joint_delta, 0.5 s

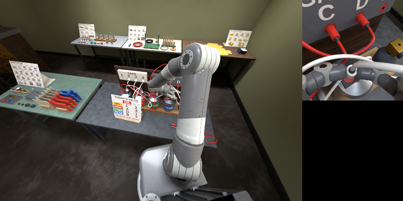R joints 23 35 29 117 -112 63 -157, 644 -154 1058, 39 -63 -68, -82 -56 5, 11, tips 0 -20 158, 30 95 176, 0 14 159, -30 94 176. Torso joints 865. Base. Camera 16 142 1729, 62 -12 -77, -19 -98 0

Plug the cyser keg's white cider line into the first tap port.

R500401595506618554678489t500515492i500500500m500478487r500500500 B500500500
